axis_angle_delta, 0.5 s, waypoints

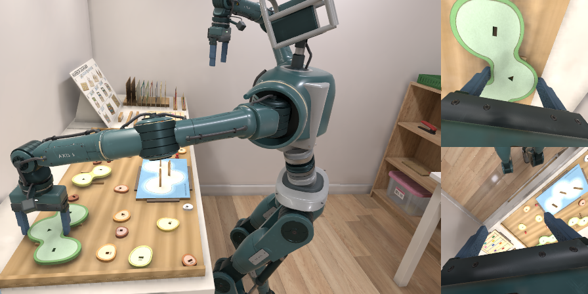R 333 -116 399, 0 0 -100, 0 100 0, 110. L 523 548 29, 0 0 -100, 90 43 0, 88. Base. Camera -58 969 574, 28 -86 -42, -94 -34 9

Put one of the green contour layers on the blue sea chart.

left position: -2.0 -5.5 2.5; rotation: 0.00 0.00 -1.00 25.5; gripper: 7.7
